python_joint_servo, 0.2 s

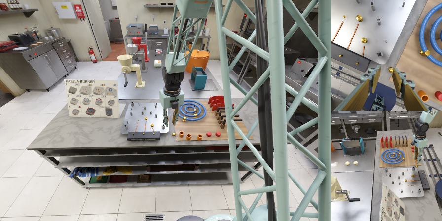R joints -15 29 124 1 26 -3, 619 162 123, 0 1 -100, 29 -96 -1, 38. Torso joints 169. Camera 63 207 726, 75 -2 -67, -3 -100 0
arm.servo_j([-0.265, 0.514, 2.163, 0.014, 0.462, -0.047])
arm.gripper.move(0.038)
torso.move(0.169)

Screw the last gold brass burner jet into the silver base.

arm.servo_j([-0.250, 0.511, 2.182, -0.004, 0.450, -0.372])
